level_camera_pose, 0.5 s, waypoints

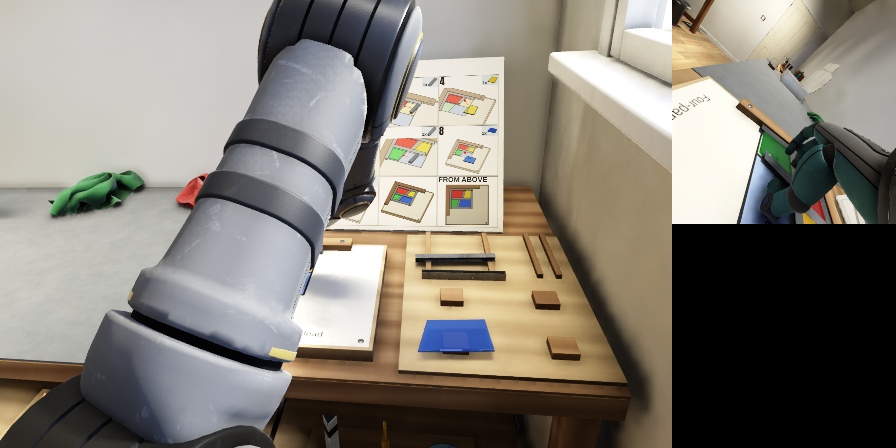R -148 386 630, -24 97 11, -88 -26 40, 23, tips 13 14 91, 13 64 92, 5 37 62. Base. Camera 1269, -3 44 90, 100 7 0
R463596408476597511412474540023t500500500i500500500m500500500 B500500500

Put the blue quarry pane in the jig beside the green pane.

R475583400495598518431483570047t500483512i499515511
